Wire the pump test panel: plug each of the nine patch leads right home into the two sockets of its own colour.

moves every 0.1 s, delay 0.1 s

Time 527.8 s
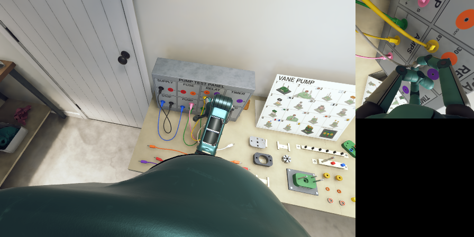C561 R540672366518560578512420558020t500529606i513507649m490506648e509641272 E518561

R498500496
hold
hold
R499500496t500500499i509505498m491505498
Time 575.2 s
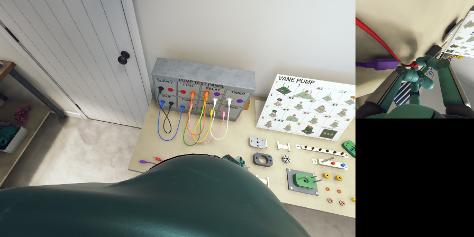C561 R573710297574564521561423518020t500529606i510506648m488507650e496647242 E518561

R487454516502485495500
R486452518503483495500
R486451518504482494500
R487452517504482494500
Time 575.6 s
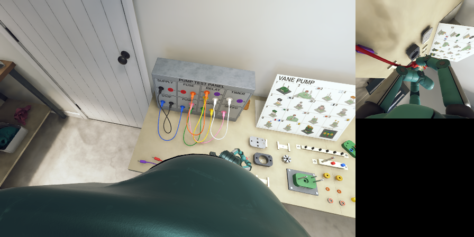C561 R568692304572559537552419527020t500529605i510506648m488507650e492647238 E518561

R489452514504483493500
R491452512505483493500
R492453510506483494500
R493454509507483494500
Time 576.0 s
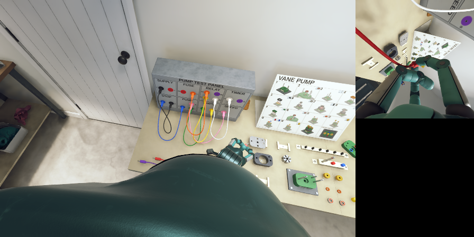C561 R563671310565549558536413533020t500529605i510506648m488507650e490646235 E518561

R492456512507483495500
R489462518506484496500
R485470526504485497500
R480479536503486498500
